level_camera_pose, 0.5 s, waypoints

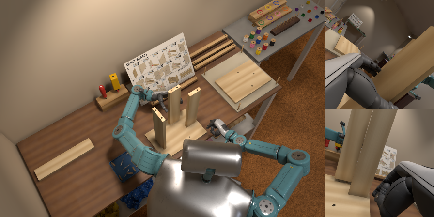R 224 1470 740, -55 79 28, -20 -45 87, 0, tips 21 44 81, 17 48 124, 6 44 74. L 31 1374 830, 60 1 -80, -80 -1 -60, 84, tips 16 3 124, 22 -96 126, 4 -96 126. Base. Camera 2397, -2 86 51, 100 2 0
R556867435445579528480455587000t500500500i500500500m500500500 L508844458560501420420499440084t500500500i500500500m500500500 B500500500

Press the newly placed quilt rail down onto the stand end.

Rt500501500i500499500 L502841465560501420420499440084t500501500i500499500m500499500
